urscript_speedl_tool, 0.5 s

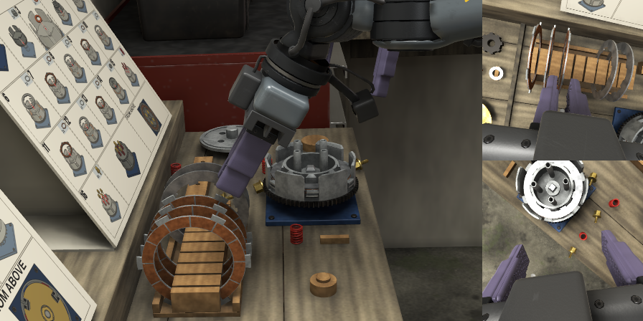R 134 317 996, -23 94 -25, -73 0 68, 94. L -24 332 723, -50 87 2, 5 0 100, 15. Base. Camera 468, -2 40 92, 100 5 0

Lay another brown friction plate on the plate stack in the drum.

speedl(in_tool([0.000, 0.000, 0.000, 0.00, 0.00, 0.00]), a=5) # right
rq_move(1) # right
speedl(in_tool([0.000, -0.001, 0.023, 0.00, 0.00, 0.00]), a=5) # left
rq_move(215) # left
set_base([0.000, 0.000, 0.000])
